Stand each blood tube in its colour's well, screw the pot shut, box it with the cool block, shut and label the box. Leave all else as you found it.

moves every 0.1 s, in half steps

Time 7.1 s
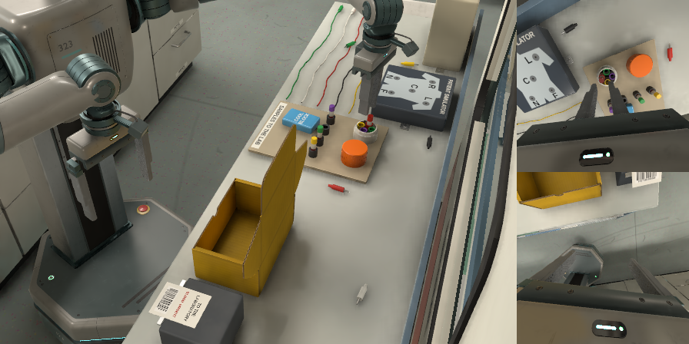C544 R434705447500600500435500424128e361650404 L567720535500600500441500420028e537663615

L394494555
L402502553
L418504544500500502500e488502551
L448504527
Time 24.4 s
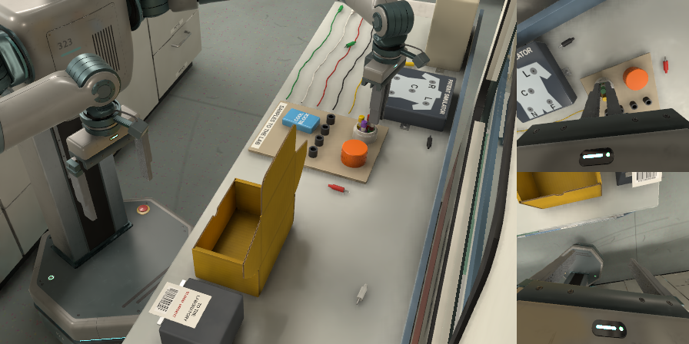C544 R434705447500600500435500424128e361650404 L573724527500600500441500419014e539665605

hold
hold
hold
hold
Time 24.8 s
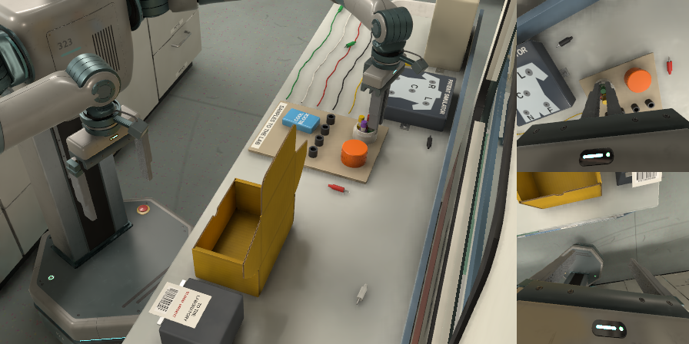C544 R434706447500600500435500424128e361650404 L573727527500600500441500419014e539666605

hold
hold
hold
hold
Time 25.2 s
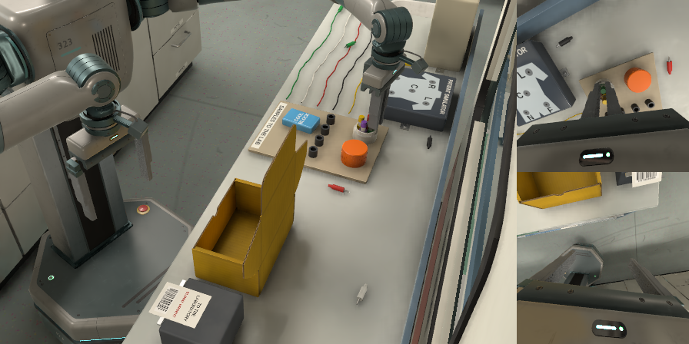C544 R434706447500600500435500424128e361650404 L573727527500600500441500419014e539666605

hold
hold
L498498502500500500507
hold
hold
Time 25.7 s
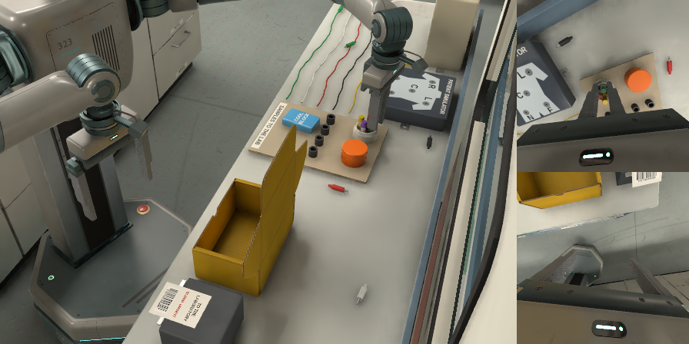C544 R434706447500600500435500424128e361650404 L573727527500600500441500419021e539666605

hold
L498494500
L498476500
L495458495500494500520
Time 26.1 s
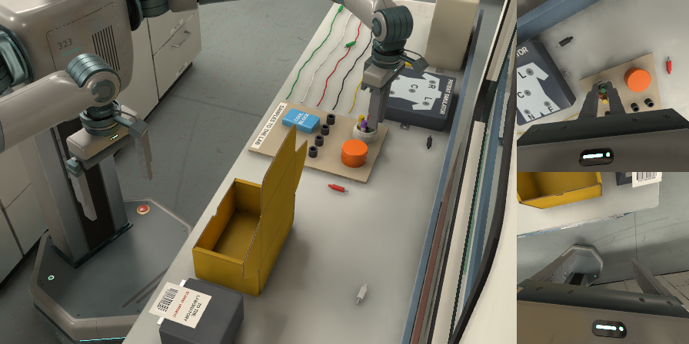C544 R434706447500600500435500424128e361650404 L573725527500600500441500419021e539666605

L478452477500460500500
L456462453500422500540
L439480435500392500523e499486451
L433498426500380500514e498490445
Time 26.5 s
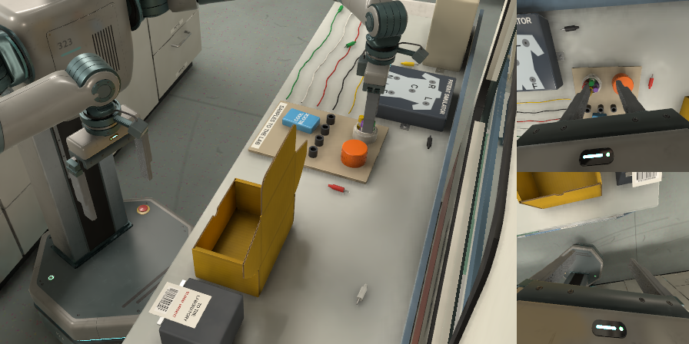C544 R434706447500600500435500424128e361650404 L567720519500600500479500402076e539663600

L437506433500374500500
L446508443498374500500
L461506460498402500500
L477502479498440500500
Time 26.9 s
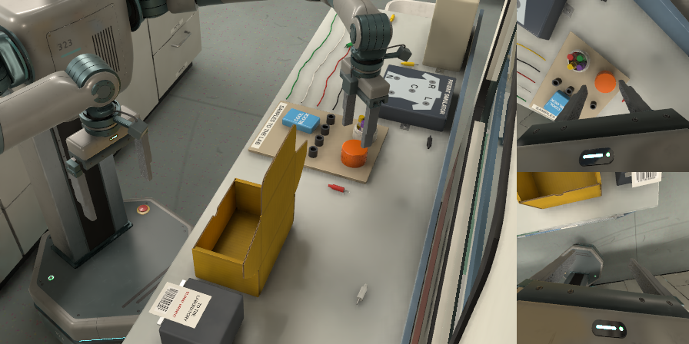C544 R434706447500600500435500424128e361650404 L558721510500600500542500409076e538662593

hold
hold
hold
hold
L500516498
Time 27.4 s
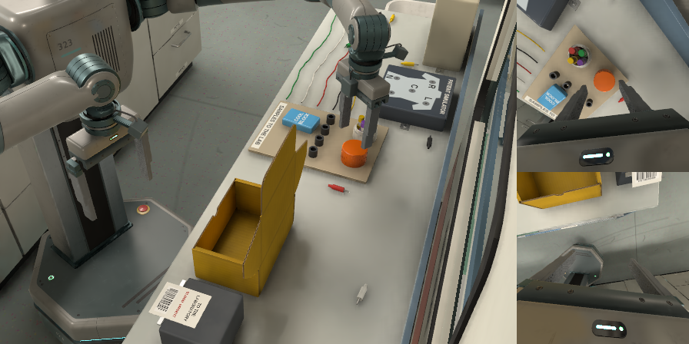C544 R434705447500600500435500424128e361650404 L558721510500600500548500412076e538662593

L503532496
L503550496
L503554496
L500552498e501522492
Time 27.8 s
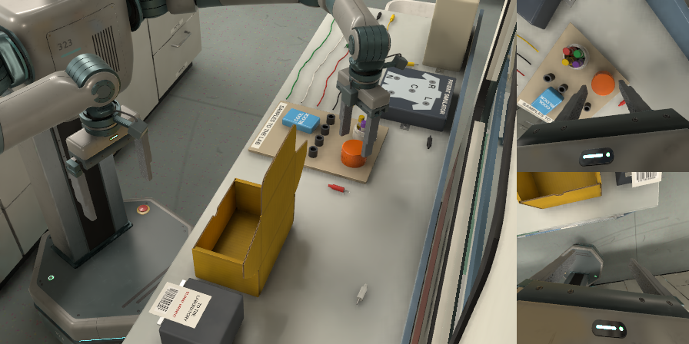C544 R434706447500600500435500424128e361650404 L559728509500600500548500412076e539666592

L500546500
L500530502500500500500
hold
hold
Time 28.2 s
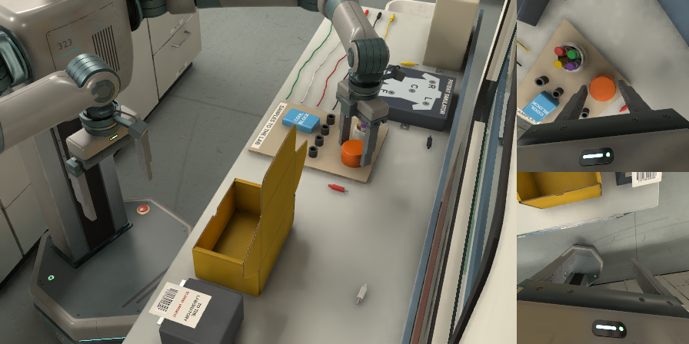C544 R434706447500600500435500424128e361650404 L559734509500600500548500412076e539668592

L498500502
L498498502500500500476
hold
hold
